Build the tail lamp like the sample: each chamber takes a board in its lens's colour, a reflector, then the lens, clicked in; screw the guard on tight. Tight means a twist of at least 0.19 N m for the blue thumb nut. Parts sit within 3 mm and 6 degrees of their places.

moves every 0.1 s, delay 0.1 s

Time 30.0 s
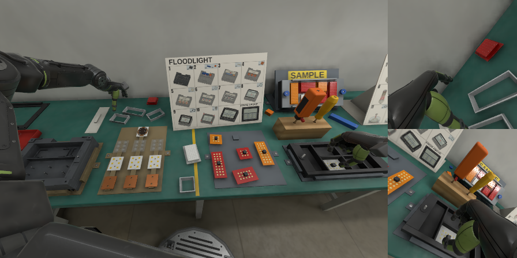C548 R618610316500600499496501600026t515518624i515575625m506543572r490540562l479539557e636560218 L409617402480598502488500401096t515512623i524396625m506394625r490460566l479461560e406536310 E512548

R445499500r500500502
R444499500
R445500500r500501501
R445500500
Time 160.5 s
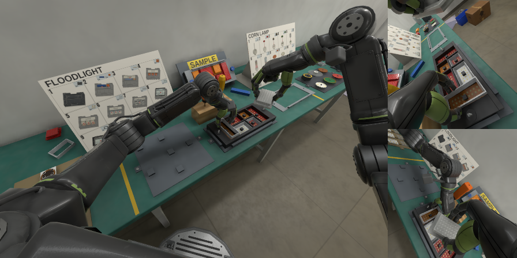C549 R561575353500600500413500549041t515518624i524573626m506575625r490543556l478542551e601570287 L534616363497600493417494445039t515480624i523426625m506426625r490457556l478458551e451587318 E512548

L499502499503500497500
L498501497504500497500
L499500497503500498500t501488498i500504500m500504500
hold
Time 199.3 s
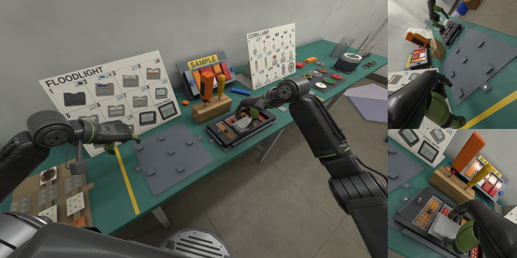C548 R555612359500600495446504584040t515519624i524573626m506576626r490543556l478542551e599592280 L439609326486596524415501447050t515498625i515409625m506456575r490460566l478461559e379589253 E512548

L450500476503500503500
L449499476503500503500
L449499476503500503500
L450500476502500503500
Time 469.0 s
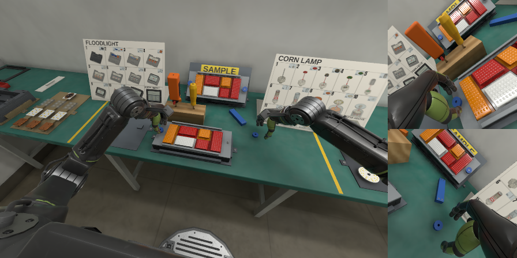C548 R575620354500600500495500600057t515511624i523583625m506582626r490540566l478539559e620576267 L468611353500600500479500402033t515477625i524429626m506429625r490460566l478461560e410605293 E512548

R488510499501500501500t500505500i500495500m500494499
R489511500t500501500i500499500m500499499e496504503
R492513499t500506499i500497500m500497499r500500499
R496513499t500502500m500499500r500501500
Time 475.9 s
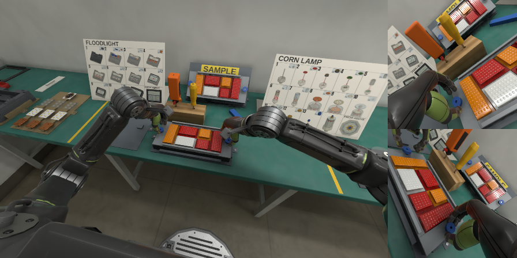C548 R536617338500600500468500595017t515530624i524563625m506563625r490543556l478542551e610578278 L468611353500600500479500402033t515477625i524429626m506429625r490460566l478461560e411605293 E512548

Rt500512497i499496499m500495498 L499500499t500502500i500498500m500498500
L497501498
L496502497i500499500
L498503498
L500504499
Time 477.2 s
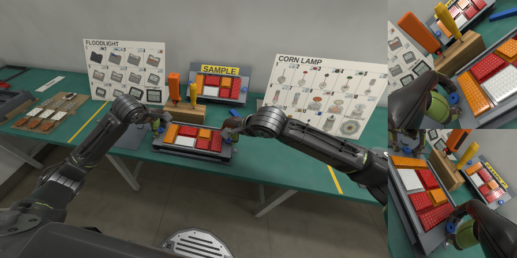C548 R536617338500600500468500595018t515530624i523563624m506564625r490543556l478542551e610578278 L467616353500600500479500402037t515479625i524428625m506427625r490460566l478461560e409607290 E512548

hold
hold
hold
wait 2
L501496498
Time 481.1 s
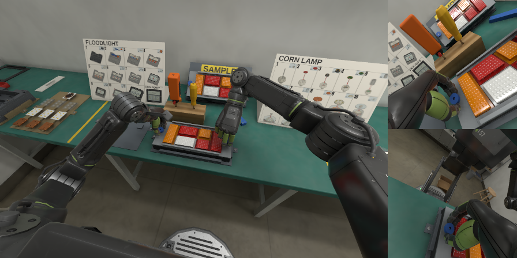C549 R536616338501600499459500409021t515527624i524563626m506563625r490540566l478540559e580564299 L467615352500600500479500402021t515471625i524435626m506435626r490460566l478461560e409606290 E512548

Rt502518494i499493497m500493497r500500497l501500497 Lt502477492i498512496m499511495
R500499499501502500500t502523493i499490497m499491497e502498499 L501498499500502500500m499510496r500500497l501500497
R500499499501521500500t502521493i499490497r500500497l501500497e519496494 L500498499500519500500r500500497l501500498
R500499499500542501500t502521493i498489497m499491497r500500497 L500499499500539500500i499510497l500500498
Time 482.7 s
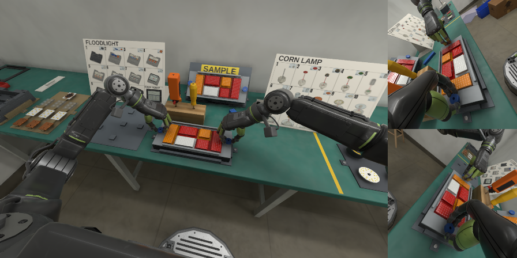C548 R536616338501600500405501532017t515529624i523562625m505561624r490542556l478541551e613564280 L467615353500600500400500500017t515468624i524437625m505436625r490458556l478458551e406596298 E512548

R501500499500537500500 L502498498500534500500e515484521
R501500499500537500500 L502498499500534500500e510475522
R501501499500539500500 L501498499500536500500e510470522
R501500499500543500500 L501497498500538500500e513469522
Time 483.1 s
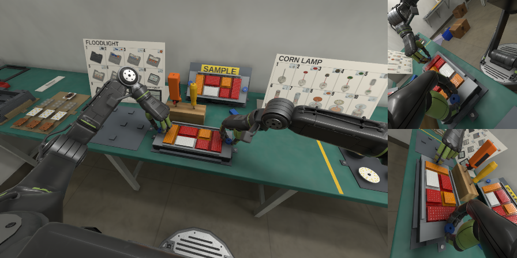C549 R536616338501600500436501577017t514529624i523561625m506562624r490543556l478542551e615559278 L467615353500600500413500549017t515469624i524438625m505437624r489458556l478458551e412589307 E512548

R501500499500547500500 L501497498500532500500e513474518
R501501499500551500500 L501497499500516500500
R501500499500555500500
R501500499500557499500
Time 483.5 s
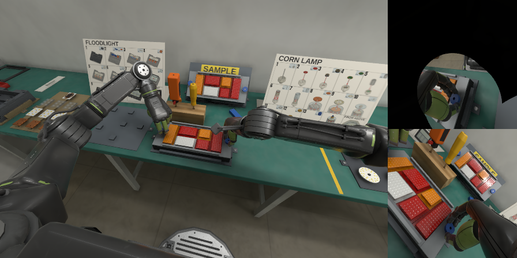C549 R535616337499600500499500600017t514529624i523561625m506562624r490543556l478542551e608561285 L467615353500600500441500581017t516469624i524437625m505437625r489458556l478458551e416579314 E512548

R501500499500546499500
R501500498500525499500
R502500498
R502500498499501499500t504519494i499492497l500500499
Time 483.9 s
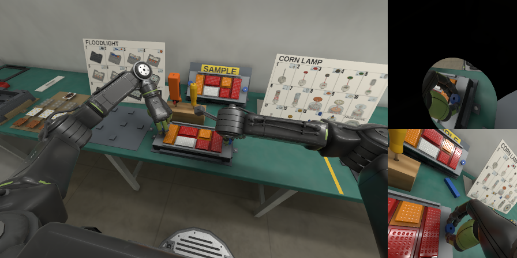C549 R536616338499600501558500582017t513530624i523561625m506562624r490543556l478542551e595566293 L467615352500600500441500581017t515469624i524437625m505437625r489458556l478458551e417579314 E512548

Rt504514496i499494498m500493498
Rt502508498i499497499m500496499 L501497498t500488496i499505498m500505498
R502499498t499501500i500499500m500499500l500500501 L502496498t500499500i500501500m500501500e499495501
R503499498500490500500t499498500i500501500m500502500 L502496498500490500500t500502500i500498500m500498500e490492498
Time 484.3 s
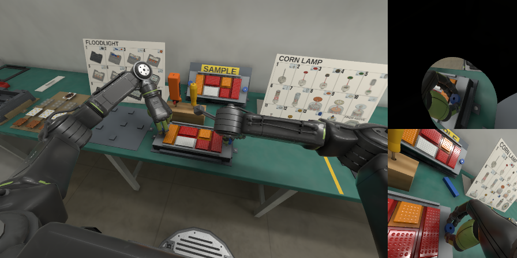C549 R536616337500600500558500581018t515529624i523562625m506562625r490543556l478542550e594566293 L467615352500600500441500581017t515469624i524437625m505436625r489458556l478458551e417579314 E512548

R503500498500469500500t499497500i500503500m500504500 L501497498500470500500t500503500i500496500m500496500e474497487
R502500498500453500500 L501498498500453501500
R501498498500447500500m500502500e538490473 L500499498500447501500m500499500
R500498499500446500500i500501500 L500499498500447500500e464504469
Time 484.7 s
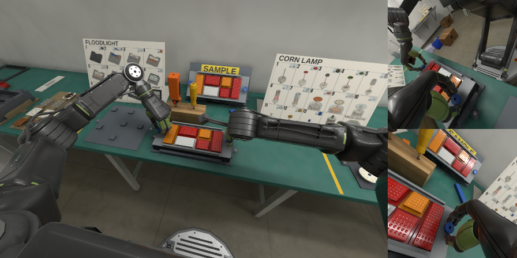C549 R536617337501600500523500597025t514526624i523565625m506566625r489543556l477542551e603564288 L467614352499600500414499552025t515473624i524434625m505433625r489458556l478458551e407578309 E512548

R499498499500447501500e527486477 L500500499500448500500
R500498499500451501500e517474486 L500500499500452500500
R501497500500457501500i499499499e507467494 L500499499501458499500m500499500r500501502l500501502e486497486
R501497500500464501500i499498499e501478499 L500500499501464499500t500501500r500501504l500501503e486495485
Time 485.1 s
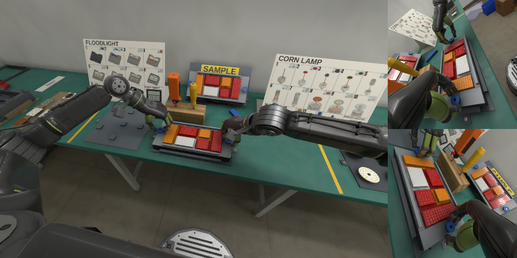C548 R536617337502600499448502586026t513525624i524567626m506566625r489543556l477542551e614556279 L467614353499600499402499478025t515473624i524433625m505433625r489458556l478458551e393577297 E512548

R500497500500466501500 L500499499501466500500i500499500m501499500l501502505
R500498500500466501500i500497500e496505504 L500499498500466500500e495494495
R501499499500466501500i500498500 L501500498500466500500r500500502l501501503
R501498499501464501500 L501499499500464500500l501501503
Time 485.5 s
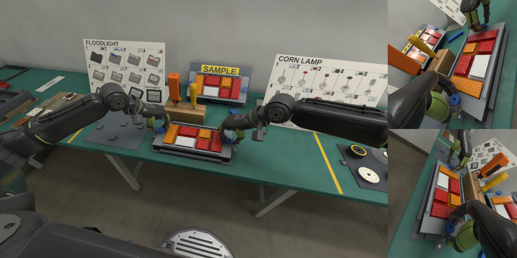C548 R536617337501600499412502548026t513525624i523566625m506567625r489543556l477542551e613552280 L467614352500600500426500432027t515474624i524432625m506432625r490459560l478460556e389575292 E512548

R500498499500458501500e482517516 L501499499500459501500r500500502
R500499499500452500500 L501499500500453501500r500500502l500500502
R500499499500448500500 L501498500500448501500r500500502
R500499499500447500500e457505528 L501499499500448501500m500499500r500500502
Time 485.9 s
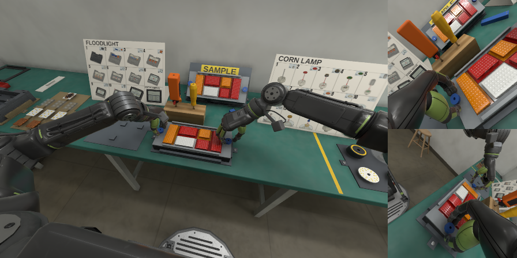C548 R536617338501600500401501489026t513525624i523565625m506566625r489543556l477542551e606559287 L467614352500600500478500402027t515474624i524432625m506432625r490459563l479461559e393579296 E512548

R500499499500446500500i501500500 L501499499500460501500r500500502
R500499499501447500500 L500500499500473501500
R500499498501459499500i500502500r500499500e461496517 L500500498500486501500r500501501e512502509
R500499498500473499500t501500500i500503500m500501500r500500503l501498503
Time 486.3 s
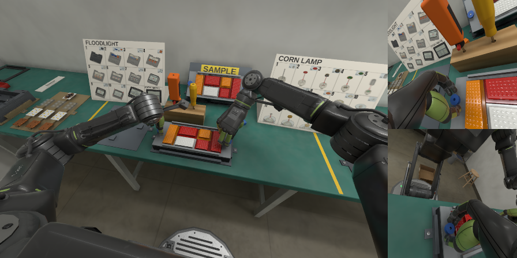C549 R536617337499600500438499422025t513525624i524565625m506566625r489543556l477542551e587561297 L467614352501600500537500407028t515474624i524432625m506431625r490459565l478461559e406586304 E512548

R501499499500487499500r500498506l502497504 Lr500501501
Rr500499503l501499504
R502500499501499499500t501500500r501497504l500500503
Rr500499504l500500503
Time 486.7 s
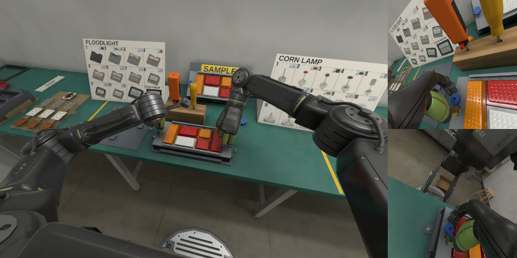C549 R536616337499600499459499409027t514525624i524568625m506567625r490542561l479539555e581559300 L467614352500600501541500409028t515474624i524432625m506431625r490460566l478461559e407585306 E512548

Rm501501500r500499505l500500503
Rr500500502
Rr500500502l501500501
Rl501500501
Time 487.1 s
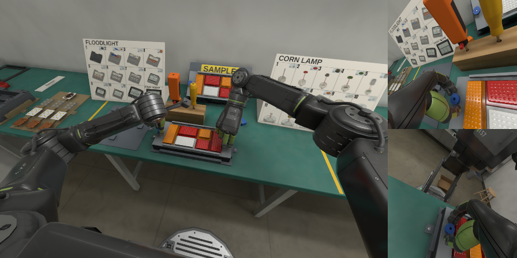C549 R536617337500600500460500409028t515525624i524568625m507568625r490540566l479539559e581559300 L467614352500600500541500409028t515474624i524432625m506431625r490460566l478461559e407585306 E512548

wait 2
Rt500504500i500496500m500496500 L500499500t500496500i500503500m500504500
R500499499500504500500 L500499500500504500500
R500499499500521500500t500504500i500496500m500496500 L500499500500523500500t500496500i500503500m500504500
R500499499500539500500t500499500i500496500m500496500e534501487 L500499499500544500500t500501500i500503500m500504500
R501499498500548501500i500496500m500496501 L500499498500554499500i500503500m500504500
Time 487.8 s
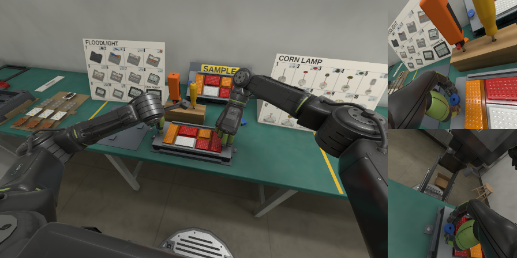C549 R536617337501600500448500415022t515527624i524564625m507564625r490540566l479539560e584560298 L467614353500600500527500404023t515473624i524435625m506435625r490460566l478461559e404584303 E512548

R501499498500550501500t501508498i500498499m499498499r500500499l500500499 L500498498500556499500i500503500m500499500
R502499500500547501500t502517496i499495498m499494497r500500497l500500497e539498476 L501498499500552499500t500496499i499500500m500501499e475476481
R502499500500542501500t503524493i498492497m499491495 L502499499500548499500t501487497i499505499m500505498r500499498l501500499
R501498500501540501500t502521493i498491497r500500497l501500497 L501499499500546498500t502479494i499509497m499510496r500500497l501500497
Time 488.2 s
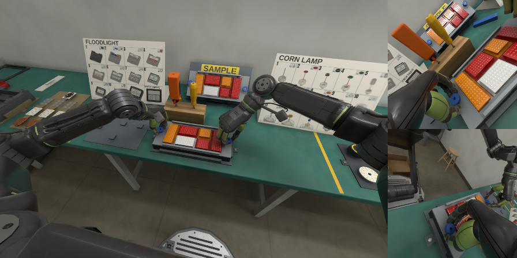C548 R536617337501600499405501469018t515529624i524562625m506563625r490540565l479539558e602559290 L467614353499600499451499413022t515473624i524436625m506436625r490460566l478461559e390575294 E512548

R501498499501540500500t502520493i498488496m500489495r500500497 L500498498500545498500t502479493i499511496m499510496
R501498500501539500500m500489496r500500497l501501498e518478485 L501498499500544499500t502479493i498511496r500500497l501500497e502500503
R501498500500536501500r500500497l500501498 L501498499501541499500t501480493m500510496r500500497
R501499500500533501500r500500497l500500498e506474493 L502498499500537499500l500500498
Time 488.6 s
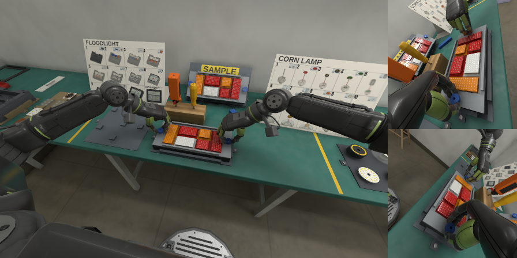C548 R536617337501600500404501527017t515531624i524562625m506563625r490540561l479540555e612555282 L467615353500600500408499462017t516469624i524436625m505438624r490460563l479461556e390574295 E512548

R501499499500531501500l500500498 L501498499500535500500t500481494r500500497l500500498
R502499499500531500500t501520493r500501498l500501498e502492497 L501498499500535500500t500486496i499508498m500506498l500500498
R502499499500532500500 L501498499500535500500t500485496i499509498m500507498r500499497l500499498
R502499499500533500500 L501498499500536500500t499486496l500499498
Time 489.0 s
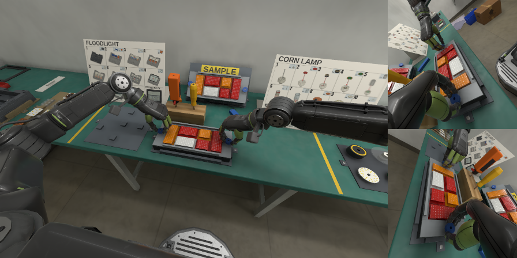C548 R536617337500600499426501568016t515531624i524562625m506563625r490540558l479540553e614546280 L467615353500600500401500515017t516469624i523436625m506439625r490460559l479460554e398576302 E512548

R502499499500537500500r500501499l500501499 L501498499501541500500t500483495i499510497m500508497r500499498e530495524
R502500499500543499500 L501498499501547500500t499485495i499509497m500507497r500499499l500499499
R502500499501547499500 L501498499500540500500t500482494i499510497m500509496
R502499499501549500500r499501499 L501498499500520500500t500480493i498511496m500510495r500499499l500499499
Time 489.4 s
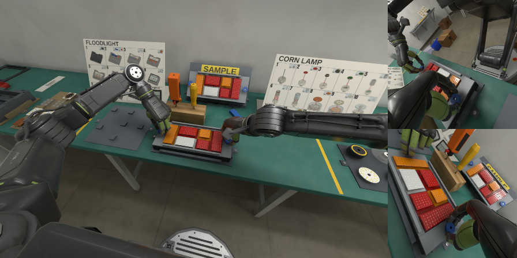C549 R536617337500600499473501596016t515531624i524562625m506563625r490541557l478542551e610548283 L467615353500600500428500569017t516469624i524437625m506438625r490459557l478459552e411575312 E512548

R502499499500550500500e464506526 Lr500499499
R502499499500551500500 Lr500499499
R502499498500539499500 Lt500482494i498510497m500508497r499498499
R502499498500519499500 Lt500480493i498511496m500509496
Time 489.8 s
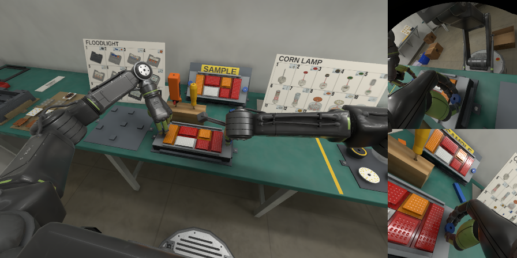C549 R536617338499600500545500589016t515531624i524562625m506563625r490542556l478542551e597552293 L467615352501600500441500581016t516469624i524437625m506439625r490458556l478458551e415575314 E512548

Lt499487496i499508498m500506498
Lm500507497
hold
Rt500510497i499494498m500495498 L500497498t499493498i499504498m500503498
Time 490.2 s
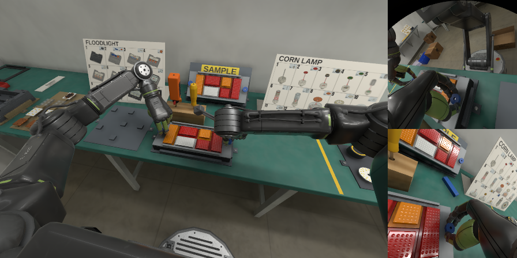C549 R536617337500600500560500580016t515531624i524562625m506563625r490542556l478542551e593553295 L467615352500600500441500581017t516469624i524436626m506438625r489457555l478458551e415575314 E512548

R503497498t500499500i500499500m500499500 L500496498t500499500i499500500m500501500
R503497498500487500500t500498500i500502500m500502500 L501496498500488501500t500502500i500498500m500498500
R502498498499466500500t500497500i500504500m500504500e526491485 L501497498500467501500t500504500i500496500m500496500
R502498498499451500500i500504500m500504500 L501498498500453500500
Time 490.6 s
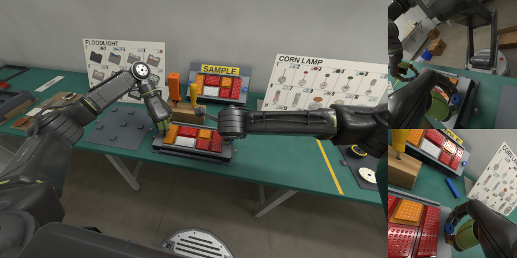C549 R536617337500600500548500588021t516528624i524563625m506564625r490542556l478542551e595552293 L467615352499600500430500572021t515472624i524435626m505436625r489457555l478458551e413575313 E512548

R501498498500446500500m500503500e539493472 L500499498500448500500e460500471
R500498498500447501500m500502500r500499502l500499501 L500499499500449500500
R500498499500452501500i499501500r500500504l501498503e523490479 L500499499500454500500m500498500r500501502l500501501
R500498499501456501500r500500504l500499502e514484485 L501499499500458499500r500502506l501502505
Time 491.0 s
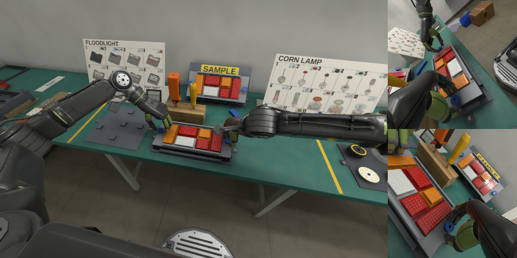C548 R536616337501600499475502597026t515526624i525567625m506568625r490542557l478541552e609549284 L467614353499600500400499506026t515474624i524432625m505433625r489457556l478458551e397575303 E512548

R500498499501461501500r500500503l500500502 L501500499501462499500m501499500r500502504l501501504
R500498499501466501500l500500502 L500500498501467500500r500502506l501502504
R501498500501468501500r500499501 L500499499500469500500t500501500r500501505l500501504
R501498500500469501500t500499500r500500502l500500502e500506501 L501499499500470500500r500501505l500501504
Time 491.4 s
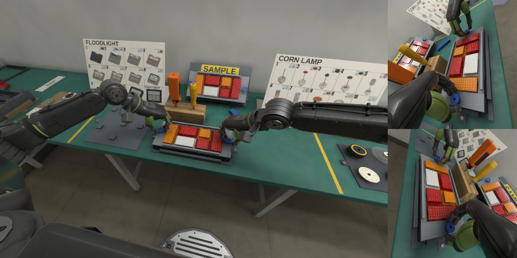C548 R536616337501600500428501569027t515526624i524567625m506568625r490541561l478540555e613544280 L467614353500600500412500453027t515474624i524432625m506432625r490460562l479461556e389572294 E512548

R500498500500469501500r500499501 L501499499500469500500r500500502l501500502
R500498499500468501500r500499501l501500501 L501499499500468500500r500500501l501500501
R500498498500466501500r500499501e492520509 L501499499500467500500
R500499498500459500500i500501500r500500502l500500501 L501499499500461501500l500500501
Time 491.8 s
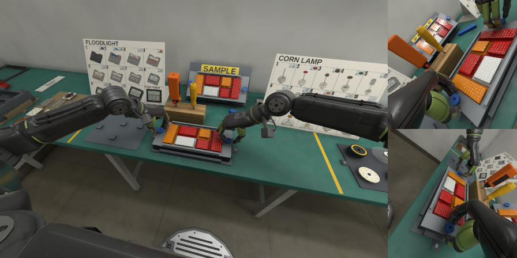C548 R536616338500600499404501530027t515525624i524568625m506568625r490540563l478540556e612550281 L467614353500600500442500419028t515475624i524432625m506432625r490460566l479461559e388572293 E512548

R500499499501452500500r500500502l500500502 L501499499500453501500
R500499499500448500500r500500502e464513527 L500498499500448501500
R500499499500447500500r500500502 L500498499500449501500
R499499499501446500500l500499501e452501527 L501498499500460501500
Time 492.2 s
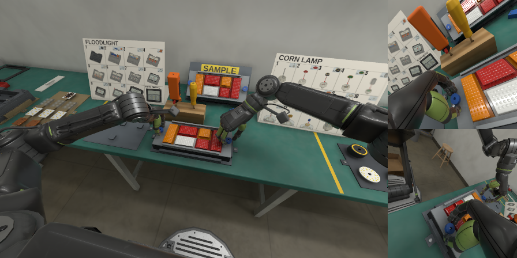C548 R536615337500600500408500460028t515525624i524568625m506568625r490540565l478540558e602556290 L467613352500600500508500400028t515475624i524432625m506432625r490460566l479461560e395577300 E512548

R500499498501447499500 L501500499500473501500
R500499499500458499500l501499501 L500500499500486501500
R500501499500474498500 L500501498
R501501499501487498500
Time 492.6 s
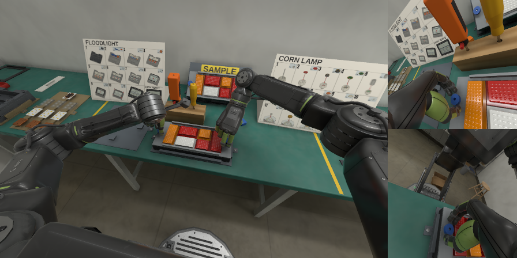C549 R536616337499600499454499411028t515525624i524568625m506568625r490540566l479539560e583558299 L467615352500600500541500409028t515475624i524432625m506432625r490460566l479461560e406582306 E512548

hold
hold
R501499499500500500500
hold
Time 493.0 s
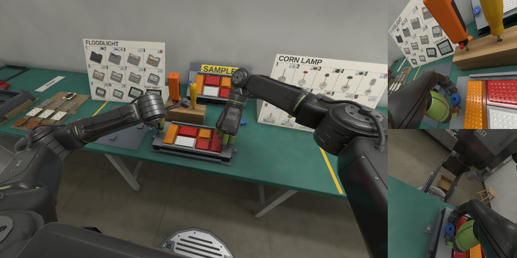C549 R536617337500600500460500408028t515525624i524568625m506568625r490540566l479539560e580558300 L467615352500600500541500409028t515475624i524432625m506432625r490460566l479461560e406582306 E512548

Rt500504500i500496500m500495500 Lt500496500i500505500m500505500
R500499499
R499499499500502500500t499504500i500495500m500495500 L501499499500502500500t500496500i500505500m500505500
R499499499500519500500t499499500i500495500m500496500e515499494 L501500500500521500500t500496500i500504500m500501500
R500499499500538500500t500502500i500499500m500499500 L501500499500543499500t501493498i499503499m500503498l500500499
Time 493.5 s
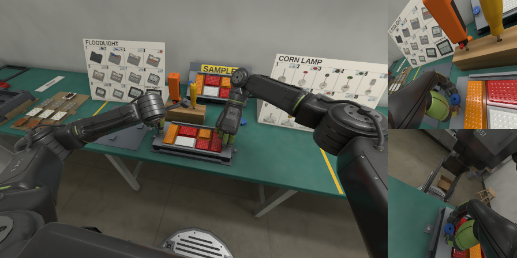C549 R536617337500600500459500409022t516527624i524564625m506563625r490540566l479539560e580558300 L467615352500600500540500408021t515472624i524436626m506436626r490460566l479461560e406582306 E512548

R501499499500547500500t501512497i499497499m500496498r500500498l500500498e543501481 L500499498500553499500t501485496i499506498m500507497r500500497l501500498
R501499499500549501500t502521494i499493497m499492496r500500497 L500499498500556499500t501478492i498510496m499510495l501500497
R501499498500546501500t504523493i499491497m499491496r500500497l501500497e540496477 L500499499500551499500t500480493m499511496r500500497e476481481
R501499499500541501500t504521493r500500497 L500499499500546499500t500480493i498511496r500500497l501499497e485478490
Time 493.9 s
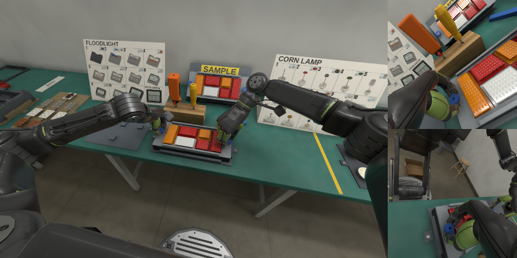C549 R535617338501600500413501451018t514529624i523563625m506561625r490540565l479539558e596559293 L467615352499600499469499405017t516469624i524438625m506437625r490460564l479461558e391575296 E512548

R501498499501539501500t505521493i498489497m500490496r500500497l501501498 L500498500501544499500m500511496
R501499499501537500500r500500497l500500498 L500498500501542498500r500500497l500500498e500493502
R500499499500537500500t504519494i498490497m500491497r500500497l500500498e517481485 L500498500500542498500i499510497r500499497l500500498
R501499499500535501500t504521493i498489496m499490496l500500498e511475489 L500498500500539499500
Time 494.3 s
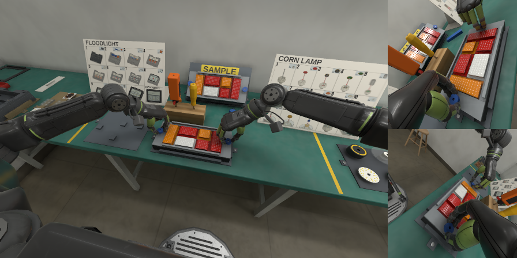C548 R535617338501600500400501508016t515530624i524563625m506561625r490540561l479540555e609554284 L467615352499600500417499444017t516470624i523438625m506437625r490460561l479460555e388569294 E512548

R501499499501531501500m499491496r500501497l500501498 L500498500500535499500r500499497l500499498
R501499499501528500500l500501498 L501498500500532499500
R501499499500528500500t503515496i499492498m500495498r500501498l500501498 L501498500500532499500
R500499499500528500500r500501498e496485500 L501498500500532499500t499480493r500499499l500499499
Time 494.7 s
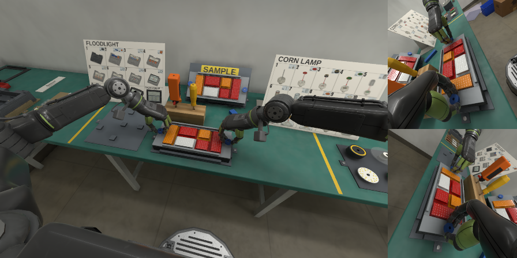C548 R536617338500600500415500553016t515530624i523563625m506560625r490541558l478540553e612543281 L467616352500600500400500494017t516470624i524438625m506437625r490459557l478460552e393571299 E512548

R500500498500528500500l500501499e502505499 L501497500500531500500
R500500498500528500500t503516495i499491497m500494497r500501499e503520501 L501497499500531500500
R501500499500532500500t504520493i498490496m500492496r499502500e501529504 L502498499500536500500r500498499
R501500499500540500500t505522492i498489496m500491496 L502498499500545500500
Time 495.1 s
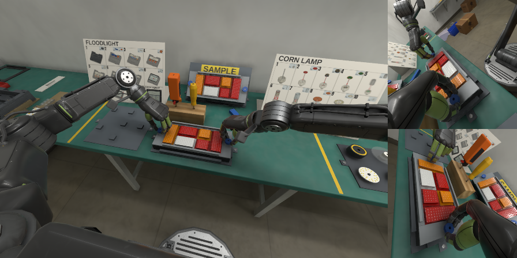C548 R535617337500600500443500582017t514530624i524562625m506560625r490542556l478542551e612543281 L467615353500600500408500539017t516470624i524439625m506437625r490458556l478459551e401572307 E512548

R500500499500546500500 L502497499500543500500
R500500499500549500500 L502497499500525500500
R500499499500551500500r500500499
R499499499500551500500e459505527 L502497498500502500500
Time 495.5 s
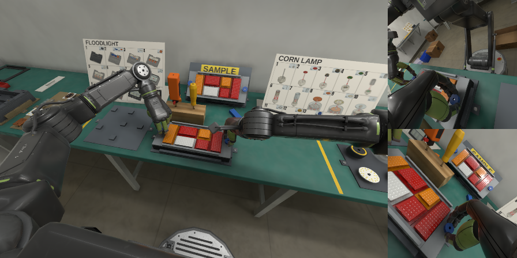C549 R535617337500600500504500600016t515530624i523562625m506560625r490543556l478542551e605550287 L466615353500600500440500580017t515470624i524439625m506438625r490457556l478459551e413572314 E512548

R499499499500543499500e463499522
R500499499500523499500 Le501496502
R500499499500508499500
L502497499
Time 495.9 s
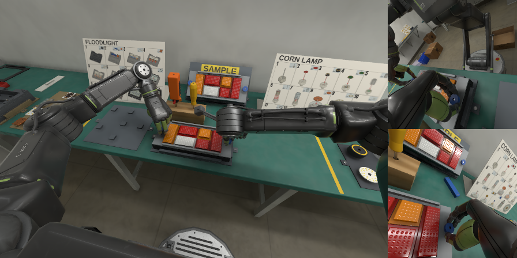C549 R536616337500600500557500582016t515530624i523562625m506560625r490543556l478542551e593550295 L467615352500600500441500581017t515470624i524439625m506438625r490457556l478459551e414571315 E512548

hold
hold
R499498499t503513497i499493498m500494498 L502496498t499487496i499505498m500506497
R499498500499497500500t501502500i500499500m500499500 L503494498500496500500t500498500i500501500m500501500
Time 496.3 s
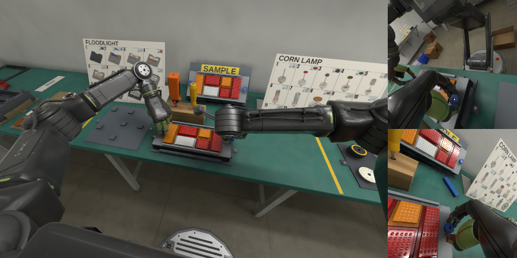C549 R536616338500600501558499581016t515530624i523563625m506560625r490543556l478542551e592550295 L467615353500600500441500581017t515470624i524439625m506438625r490457556l478459551e413571315 E512548

R499498500499478500500t500498500i500502500m500502500 L503495498500478500500t500502500i500498500m500498500
R499498499499458500500t500497500i500504500m500504500e533493481 L502496498500458500500t500503500i500496500m500496500
R500498498500448500500t501497500i500504500m500504500 L501497498500449500500t500502499i500496500m500496500
R501499499500447500500e537495473 L500498498500447500500
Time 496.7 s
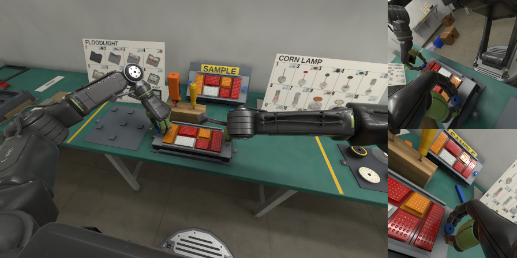C549 R535616338501600500520500598023t514527624i524566625m506564625r490543556l478542551e599549291 L467614352500600500413500550024t515474624i524436625m506435625r490457556l478459551e406571310 E512548

R501499499500452500500t500499500 L501499499500451500500
R501499499499456501500m500503500r500498504l500498504e518489483 L501499499500456500500i500498500m500499500r500501501l500500501
R502500499499460501500i500501500r500499504l500499503 L500499499500461500500m500499500r500502504l500500503
R502499500500466501500r500499503e504489494 L500499499501466500500t500500501i500498500m500499500r500501503l500501503
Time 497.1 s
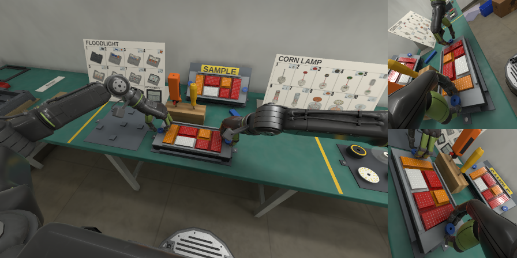C548 R535617338501600499452501588027t515525624i524567625m506567625r490542558l478540553e611546282 L467614352500600500402499482027t515475624i524433625m506433625r490457556l478459552e392570299 E512548

R501498500500470501500r501498504l501498503 L501499499501469500500r500502506l501502505
R501498500500471500500l501498503 L501499499500470500500r500501504l501501503
R501499500500470500500r500498503l501499503e500511502 L500499499500470500500r500500504l500500503
R501499499500468500500r500500502 L500499499500469500500r500500502l500500502
